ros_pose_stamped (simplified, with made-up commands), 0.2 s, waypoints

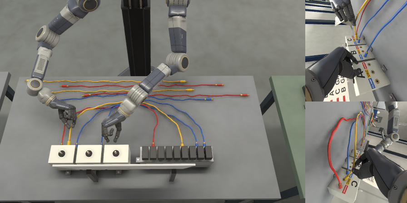R 602 -292 87, 84 21 -50, -25 97 -3, 0, tips 15 38 123, 16 55 124, 6 44 65, -10 42 58, -22 41 53. L 679 -95 114, 73 -3 -68, 0 100 -4, 7, tips 15 -31 124, 15 -63 126, 6 -44 74, -9 -40 66, -21 -39 59. Base. Camera 1076 81 1202, -47 1 -88, 1 100 0
right_pose: {position: {x: 0.6017, y: -0.2924, z: 0.0866}, orientation: {x: -0.119, y: 0.857, z: 0.050, w: 0.499}}
right_gripper: {position: 0.0000}
right_thumb: {thumb_x: 0.0151, thumb_y: 0.0380, thumb_z: 0.1234}
right_index: {index_x: 0.0163, index_y: 0.0546, index_z: 0.1244}
right_middle: {middle_x: 0.0060, middle_y: 0.0445, middle_z: 0.0651}
right_ring: {ring_x: -0.0102, ring_y: 0.0419, ring_z: 0.0580}
right_little: {little_x: -0.0215, little_y: 0.0414, little_z: 0.0528}
left_pose: {position: {x: 0.6795, y: -0.0950, z: 0.1135}, orientation: {x: -0.006, y: 0.916, z: -0.019, w: 0.400}}
left_gripper: {position: 0.0069}
left_thumb: {thumb_x: 0.0146, thumb_y: -0.0312, thumb_z: 0.1245}
left_index: {index_x: 0.0154, index_y: -0.0627, index_z: 0.1258}
left_middle: {middle_x: 0.0062, middle_y: -0.0436, middle_z: 0.0739}
left_ring: {ring_x: -0.0095, ring_y: -0.0405, ring_z: 0.0657}
left_little: {little_x: -0.0215, little_y: -0.0387, little_z: 0.0592}
base: {forward: 0.0000, left: 0.0000, turn_left: 0.000}

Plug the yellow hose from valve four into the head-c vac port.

right_pose: {position: {x: 0.5991, y: -0.2921, z: 0.0880}, orientation: {x: -0.120, y: 0.857, z: 0.051, w: 0.499}}
right_gripper: {position: 0.0001}
right_thumb: {thumb_x: 0.0152, thumb_y: 0.0421, thumb_z: 0.1219}
right_index: {index_x: 0.0168, index_y: 0.0504, index_z: 0.1230}
right_middle: {middle_x: 0.0059, middle_y: 0.0445, middle_z: 0.0653}
right_ring: {ring_x: -0.0103, ring_y: 0.0419, ring_z: 0.0579}
right_little: {little_x: -0.0211, little_y: 0.0415, little_z: 0.0530}
left_pose: {position: {x: 0.6793, y: -0.0949, z: 0.1137}, orientation: {x: -0.006, y: 0.916, z: -0.019, w: 0.400}}
left_gripper: {position: 0.0070}
left_thumb: {thumb_x: 0.0149, thumb_y: -0.0305, thumb_z: 0.1244}
left_index: {index_x: 0.0147, index_y: -0.0634, index_z: 0.1259}
left_middle: {middle_x: 0.0058, middle_y: -0.0431, middle_z: 0.0733}
left_ring: {ring_x: -0.0095, ring_y: -0.0405, ring_z: 0.0656}
left_little: {little_x: -0.0211, little_y: -0.0388, little_z: 0.0587}
base: {forward: -0.0001, left: 0.0000, turn_left: 0.000}
